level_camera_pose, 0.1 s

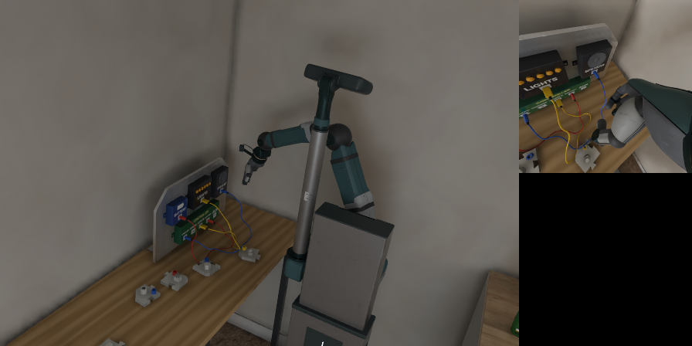R 31 927 1841, -27 88 -39, -4 39 92, 14, tips 17 26 107, 17 67 108, 7 44 74. Base. Camera 2020, 5 42 91, 99 -11 0
R508732710473588461496539592014t500500500i500500500m500500500 B500500500

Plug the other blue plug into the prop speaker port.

done
